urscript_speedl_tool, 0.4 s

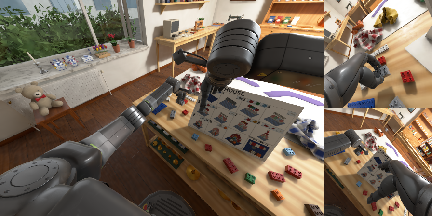R 152 262 306, 0 100 0, 42 0 91, 96, tips 15 -12 123, 21 106 124, 4 106 125, -13 107 122, -28 104 102. L 128 532 612, 1 100 0, -58 1 -81, 25, tips 14 -25 124, 24 -64 126, 6 -66 125, -9 -40 58, -21 -40 53. Base. Head 25 42. Camera 594, -2 70 71, 100 2 0

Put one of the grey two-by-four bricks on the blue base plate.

speedl(in_tool([0.002, 0.000, 0.000, 0.00, 0.00, 0.00]), a=5) # right
rq_move(0) # right
set_thumb([0.000, 0.000, 0.000]) # right
set_index([0.000, 0.000, 0.000]) # right
set_middle([0.000, 0.000, 0.000]) # right
set_ring([0.000, 0.000, 0.000]) # right
set_little([0.000, 0.000, 0.000]) # right
speedl(in_tool([-0.155, 0.145, -0.026, 0.00, 0.00, 0.11]), a=5) # left
rq_move(226) # left
set_thumb([0.000, 0.000, 0.000]) # left
set_index([0.000, 0.000, 0.000]) # left
set_middle([0.000, 0.000, 0.000]) # left
set_ring([-0.002, -0.002, -0.001]) # left
set_little([-0.001, -0.002, -0.003]) # left
set_base([0.000, 0.000, 0.000])
set_head([0.00, 0.00])
